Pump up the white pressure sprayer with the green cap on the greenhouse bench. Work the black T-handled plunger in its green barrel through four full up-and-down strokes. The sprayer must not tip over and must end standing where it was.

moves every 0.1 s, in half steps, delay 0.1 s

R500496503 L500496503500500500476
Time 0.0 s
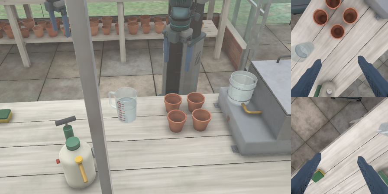C539 R405635516500600500576501435080e419572538 L527635452500600500577500436080e531572478

L494496500
L483496495499502501500
L462496488496506502500
L441496480496508502500
L420496472496510502500
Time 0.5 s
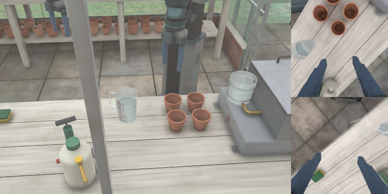C539 R405635516500600500576501435080e419572538 L521635450499600499575499434056e527572477

L407496466493512502500
L401496463492512503500
L401494463492512503500
L401494463492512503500
L400494465493512505500
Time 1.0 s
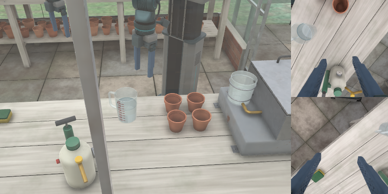C539 R405635516500600500576501435080e419572538 L495635440497600493567496426056e507572470

L401494463493512505500
L401494463493514502500
L401494463493514502500
L401494463493512505500
L401492463493512505500
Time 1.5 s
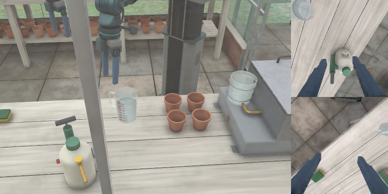C539 R405635516500600500576501435080e419572538 L467634429494599487557493418056e484572461

L400492465492512503500
L401492463492512503500
L401492463492514503500
L407492466493512505500
L419492471495510503500
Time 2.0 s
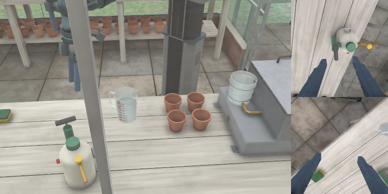C539 R405635516500600500576501435080e419572538 L440633418489598482547489413056e461572453

L438492480496508502500
L460492488496506502500
L481494494
hold
hold
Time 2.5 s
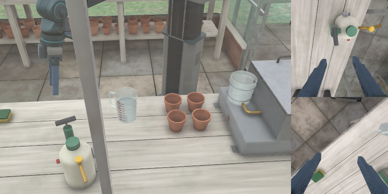C539 R405635516500600500576501435080e419572538 L427633413486597479543487411056e449572449

hold
R500500503 L501500501
R500512503e499516499 L501510501e499516499
R501528501e499532499 L500526503e499532499
R501542501e499540499 L500540503e497540497
R501552501e499544499 L500550503e495544493
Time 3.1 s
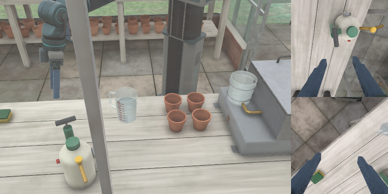C539 R405640516500600500576501435080e419575538 L427638413486597479543487411056e449575449

R500552503e499544499 L501552501e495544493
R500552503e499544499 L501550501e497544495
R500552503e499544499 L500550503e498544496
R501552501e499544499 L500550503e497544497
R501552501e499542499 L500550503e497542497
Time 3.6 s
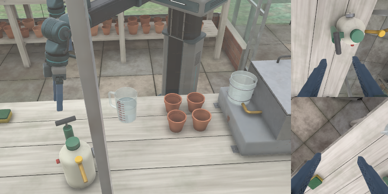C539 R405652516500600500576501435080e419588538 L427651413487597480543488411056e449588448

R501548501e499544499 L501546501e500544500
R500538503e499542499 L501534501e503542503
R500520503e499524499 L501518501e503524503
hold
hold
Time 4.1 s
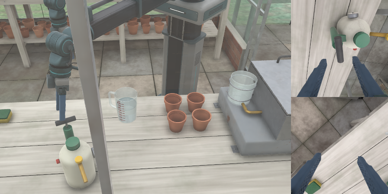C539 R405662516500600500576501435080e419599538 L427660413486597479543487411056e449599449

hold
L500494503
R501496501
R501502501e499506499 L500502503e499506499
R501518501e499522499 L500516503e499522499
R500534503e500536500 L501532501e499536499
R500542503e500544500 L501540501e500544497
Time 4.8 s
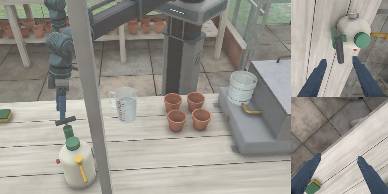C539 R405663516500600500576501435080e419600538 L427662413486597479543487411056e449600449

R500538503e500542500 L501538501e499542499
R501526501e499530499 L500526503e499530499
hold
hold
L503492503
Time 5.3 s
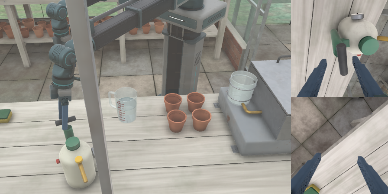C539 R405673516500600500576501435080e419609538 L427671413486597479543487411056e449609449

L511496499500498500500
L520496496503496500460
L514496496503498500460
L506496500500500500460
R500496503
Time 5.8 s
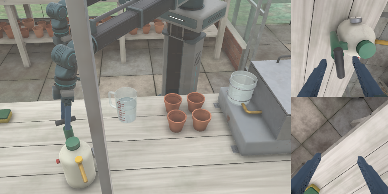C539 R405672516500600500576501435080e419609538 L430671413487597480544488411056e451609447

hold
L500496503500500500460
L500496503500500500465
hold
hold
